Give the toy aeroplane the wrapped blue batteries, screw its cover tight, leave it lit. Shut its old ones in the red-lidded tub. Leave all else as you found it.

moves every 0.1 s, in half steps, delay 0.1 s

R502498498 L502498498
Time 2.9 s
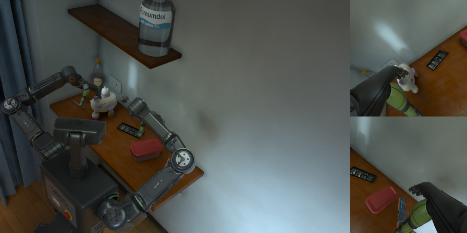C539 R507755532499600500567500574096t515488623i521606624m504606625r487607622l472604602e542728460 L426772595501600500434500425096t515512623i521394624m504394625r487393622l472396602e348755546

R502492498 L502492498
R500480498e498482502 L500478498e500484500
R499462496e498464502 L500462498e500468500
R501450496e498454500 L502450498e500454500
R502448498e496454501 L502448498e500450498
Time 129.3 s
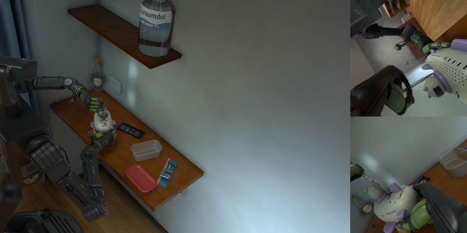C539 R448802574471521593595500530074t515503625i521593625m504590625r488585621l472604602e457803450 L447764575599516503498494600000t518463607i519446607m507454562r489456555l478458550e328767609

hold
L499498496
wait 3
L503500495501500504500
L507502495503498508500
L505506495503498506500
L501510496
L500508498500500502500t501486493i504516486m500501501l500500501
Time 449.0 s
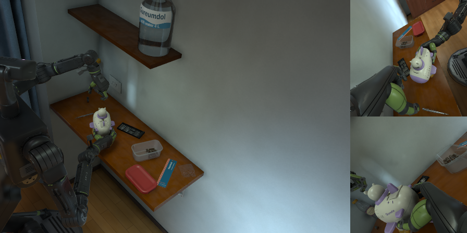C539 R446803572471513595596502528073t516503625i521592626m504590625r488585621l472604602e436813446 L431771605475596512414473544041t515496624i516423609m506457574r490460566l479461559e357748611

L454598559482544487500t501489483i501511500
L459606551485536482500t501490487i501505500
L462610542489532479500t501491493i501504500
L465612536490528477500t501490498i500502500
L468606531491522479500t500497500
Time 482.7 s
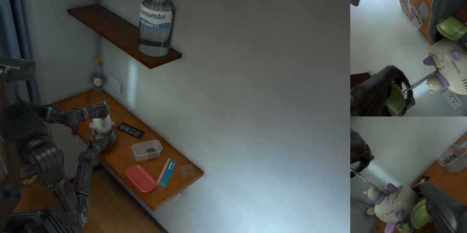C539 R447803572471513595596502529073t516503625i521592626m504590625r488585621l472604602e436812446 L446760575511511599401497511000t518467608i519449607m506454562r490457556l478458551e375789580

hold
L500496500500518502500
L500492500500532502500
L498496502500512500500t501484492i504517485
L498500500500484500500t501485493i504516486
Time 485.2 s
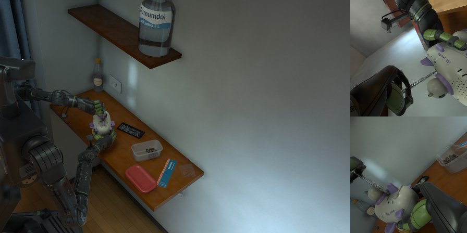C539 R446803572471513595596502529073t516503625i521592626m504590625r488585621l472604602e436812446 L446762574581512558442500581000t516462605i519446607m506454562r490457556l478458551e333776604

hold
hold
hold
L500510502498520502500
L498510500498538502500
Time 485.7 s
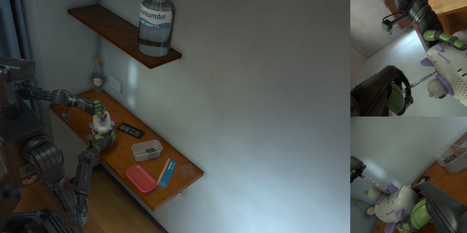C539 R446803572471513595596502529073t516503625i521592626m504590625r488585621l472604602e436812446 L446762574581511557443499582000t516462605i519446607m506454562r490457556l478458551e332775605

L496510503498542500500t507475483i509529468
L496510503500538500500
L498508502500534500500
L501506504498528500500
L501506508498524498500
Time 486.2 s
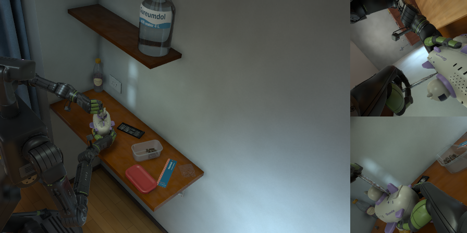C539 R446803572471513595596502529073t516503625i521592626m504590625r488585621l472604602e436812446 L446763572596511525474499597000t516462605i519445607m506454562r490457556l478458551e325752612

L501504506500524498500e519408505
L501504504502532500500
L503504504502540500500
L500506502500532502500
L500506500
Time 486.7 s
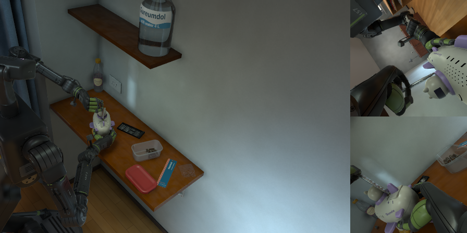C539 R446803572471513595596502529073t516503625i521592626m504590625r488585621l472604602e436812446 L446764573599511498502500600000t516462605i519445607m506454562r490457556l478458551e332727614

hold
hold
hold
hold
hold
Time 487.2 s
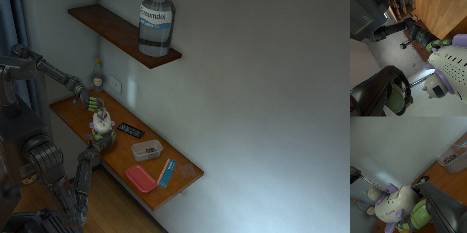C539 R446803572471513595596502529073t516503625i521592626m504590625r488585621l472604602e436812446 L446764572599512491509500600000t516462605i519445607m506454562r490457556l478458551e334724613

L500506502500516502500
L499506504498532502500
L501506504498536502500e542500498
L501504504498534502500t507475484
L500492502500522502500e524506498
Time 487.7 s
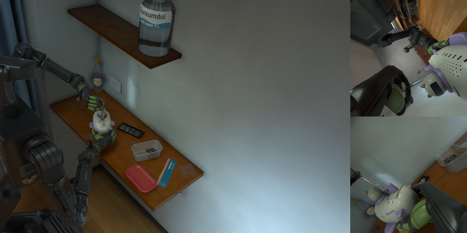C539 R446803572471513595596502529073t516503625i521592626m504590625r488585621l472604602e436812446 L445764573596513474526501596000t516462605i519445607m506454562r490457556l478458551e340722613

L500480498502504500500e500500500
L501480496504472497500t506477486i508529470e458496502
L501486496507446495500t505481490i507527474m500500499r500499499l500500499
L499494494509434495500t505485493i507524478m500500498r500499498l500499498
L499498494508444499500t505486494i506523479m500500499r500499499l500499499
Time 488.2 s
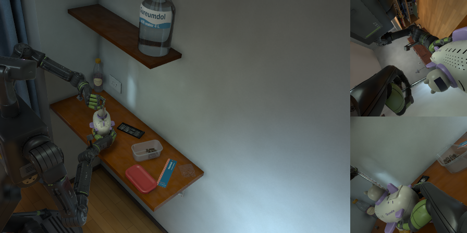C539 R446803572471513595596502529073t516503625i521592626m504590625r488585621l472604602e436812446 L446761573598512484516498599000t517462605i519446607m506454562r490457555l478458551e335723613

L497502496504458501500t505481490i507525476l501500500
L499500496500466502500t503483492i506522479m500500501
L499502494500470502500t503479489i506523477r500500501
L499502494500472502500t503476486i507525473e496612488
L499500496500470500500t504473483i508527470m500500501r500501501l500500501
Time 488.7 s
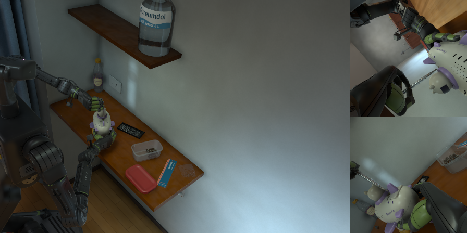C539 R446803572471513595596502529073t516503625i521592626m504590625r488585621l472604602e436812446 L447761573596512525476495597000t519464606i519447607m506454561r490456555l478458550e326744614

L500498498502468500500t504472482i508527468
L503498495502458500500t505473483
L505498493502444500500t504476486i508527471
L503496493500434500500t503481489i507526474r500499499
L503496493500428500500t504478486i508528471
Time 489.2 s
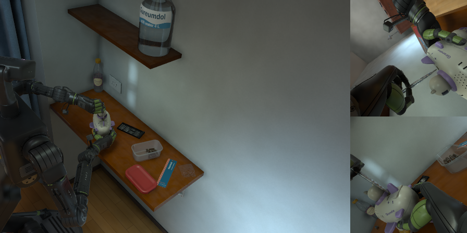C539 R446803572471513595596502528073t516503625i521592626m504590625r488585621l472604602e436812446 L447761574581511558443494582000t518462606i519446607m506454562r490457556l478458551e335770607

L505496493502422500500t505475483i509529468
L505496493502418500500
L503498491502432500500r500501500
L503500491502452500500t504475484
L501500494502470500500t504477486i508528470
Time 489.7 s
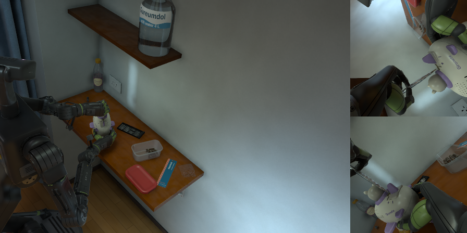C539 R447803572471513595596502529073t516503625i521592626m504590625r488585621l472604602e436812446 L446760576527512596404495527000t519462606i519446607m506454562r490456555l478458551e369785589

L499500496500484500500t503480489i507526474
L498500498500492500500t503484492i507524477m500500498r499499499l500500499
Lt502489495i506521481r499499498
Lt501492497i504519484m500500499r500499499
hold
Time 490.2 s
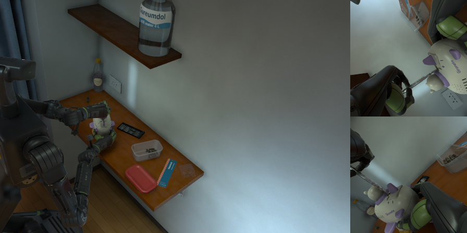C539 R446803572471513595596502529073t516503625i521592626m504590625r488585621l472604602e436812446 L446760575511512599401495512000t518464606i519447607m506454561r490456555l477458550e376785584

hold
L500496500500514502500t502487495i504516485m500500501r500500501l501500501
L498494500498530502500
L496496501498516500500
L498500498500490500500
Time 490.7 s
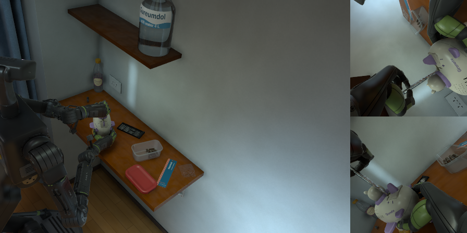C539 R447803572471513595596502529073t516503625i521592626m504590625r488585621l472604602e436812446 L446760575521512597403494522000t518466607i519448607m506454562r490456555l478458550e373785586

L501502496502480500500
L501502496500484500500
L500500498500492500500
hold
hold
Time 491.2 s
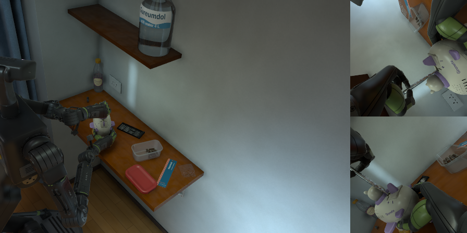C539 R447803572471513595596502529073t516503625i521592626m504590625r488585621l472604602e436812446 L446761575512512599401494513000t518466607i519448607m506454562r490456555l478458551e376785583

hold
hold
Lt501486495i504516487m500500501
hold
hold
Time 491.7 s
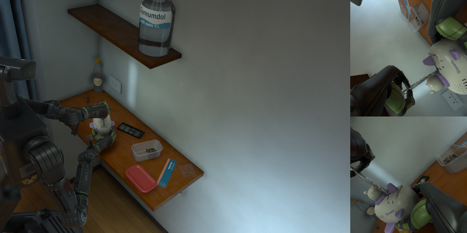C539 R447803572471513595596502529073t516503625i521592626m504590625r488585621l472604602e436812446 L446761575512512599401494513000t518466607i519448607m506454562r490456555l478458551e377785583

L498494500
L500490500
L500490500498500500500
hold
hold
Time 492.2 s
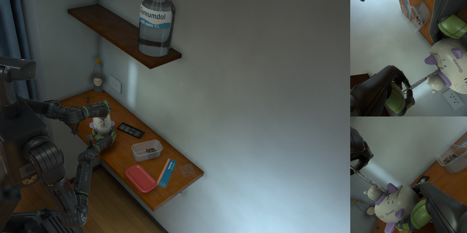C539 R447803572471513595596502529073t516503625i521592626m504590625r488585621l472604602e436812446 L446759575512512599401494513000t518466607i519448607m506454562r490456555l478458551e377784583

L498498498
Le498512488
Le495538464
L500500498e490556445
Le490558435
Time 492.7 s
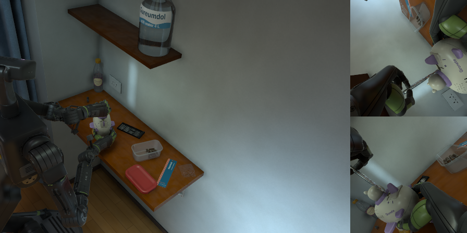C539 R447803572471513595596502529073t516503625i521592626m504590625r488585621l472604602e436812446 L446759575512513598401494512000t518466607i519448607m506454562r490456555l478458551e377788580

L500500498e489554429
L498502498500502500500e488550423
L498500498t501486494i504516486e488544419
L498500498e489538415
L500500498502500500500e492526432
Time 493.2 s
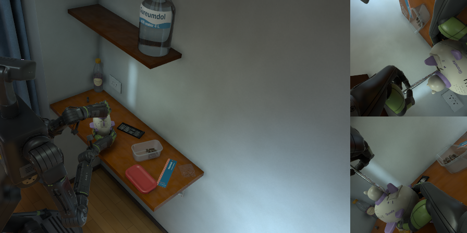C539 R447803572471513595596502529073t516503625i521592626m504590625r488585621l472604602e436812446 L446759575512513598401495513000t518466607i519448607m506454562r490456555l478458551e374802560

Le495512468
hold
hold
L496498503
Rt502554487m502480497 L497498505498498498500e500496516
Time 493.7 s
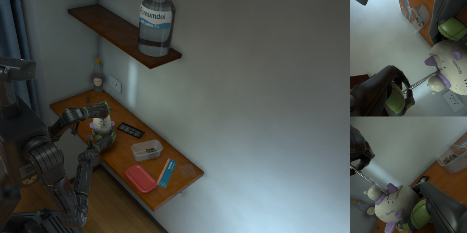C539 R447803572471513595596502529073t516503625i521592626m504590625r488585621l472604602e436812446 L446759575511512599401495512000t518466607i519448607m506454562r490456555l478458551e373805551

L497500505497498496500e500494524
L498502502e497496523
L498502500e500498512
Le501498504
hold
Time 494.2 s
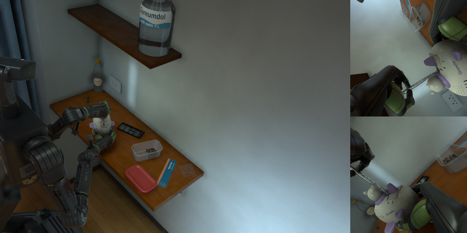C539 R447803572471513595596503528073t516503625i521592626m505590625r488585621l472604602e436812446 L446760576511513598401496512000t518466607i519448607m506454562r490456555l478458551e373804555

hold
L496508501498500498500e493502507
L494514503497500496500e486502514
L496510503e490502512
L498508500498500500500t503483491i505518484r500501500
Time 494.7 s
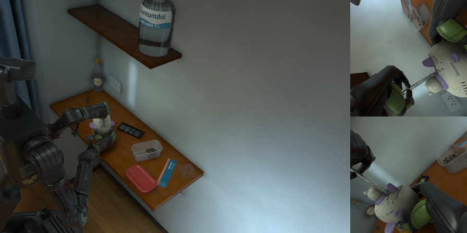C539 R447803572471513595596503528073t515503625i521592626m505590625r488585621l472604602e436812446 L446761576511514598401498512000t517466607i519448607m506454562r490456555l478458551e372805557

Lt503479489i505521481
Lt504476486i506523478
Lt505474484i507524475
Lt506472482i508526471
Lt506472481i508527469
